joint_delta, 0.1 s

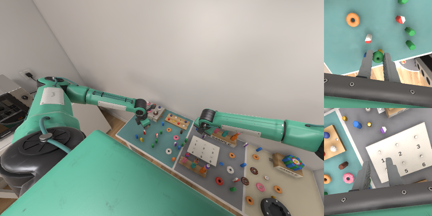R joints 84 15 -113 96 -114 69 103, 561 -11 155, 23 -5 -97, -22 -97 0, 30. L joints 66 70 -99 122 64 -68 30, 416 344 141, 1 0 -100, -47 -88 -1, 20. Torso joints 801. Base. Camera 124 41 790, 58 33 -75, 49 -87 0

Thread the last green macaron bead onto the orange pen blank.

R491488476427446447425500 L513425507538493446600492 B500500500
